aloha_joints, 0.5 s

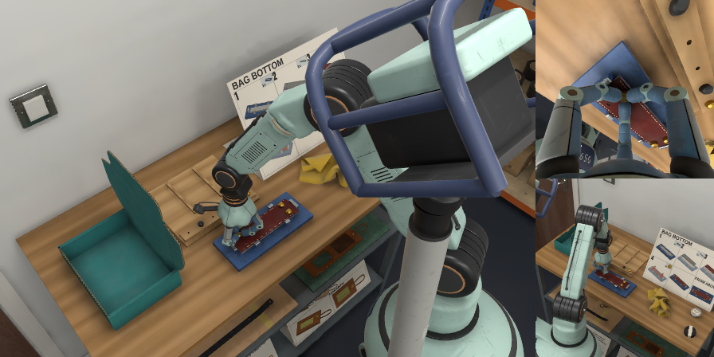R joints -19 31 110 -4 33 92, 425 152 36, -1 0 -100, 35 -94 0, 10, tips 0 -13 132, 10 6 131, -12 7 132. Torso joints 281. Base. Camera -162 612 1095, 48 -46 -75, -69 -73 0
[-0.328, 0.539, 1.917, -0.072, 0.573, 1.603, 0.07, 0.000, -0.013, 0.132, 0.010, 0.006, 0.131, -0.012, 0.007, 0.132, 0.281, 0.000, 0.000, 0.000]

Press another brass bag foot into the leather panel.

[-0.328, 0.530, 1.916, -0.073, 0.583, 1.605, 0.00, 0.000, -0.004, 0.126, -0.001, 0.000, 0.123, 0.000, 0.000, 0.123, 0.281, 0.000, 0.000, 0.000]
